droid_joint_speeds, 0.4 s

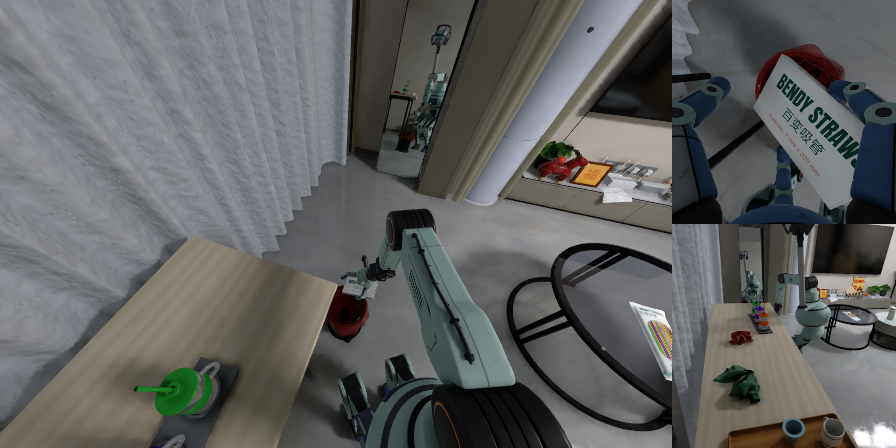R joints 15 80 83 96 26 20, 465 -44 449, 25 34 -90, -56 -71 -43, 105, tips 0 -67 147, 51 29 147, -49 27 147. Torso joints 207. Base. Head -18 50. Camera 49 186 1451, 61 -20 -77, -31 -95 0

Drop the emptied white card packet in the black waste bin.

[0.03, 0.11, -0.10, 0.07, -0.02, -0.08, 0.36, 0.000, 0.000, 0.000, 0.000, 0.000, 0.000, 0.000, 0.000, 0.000, 0.000, 0.000, 0.000, 0.000, 0.00, 0.00]
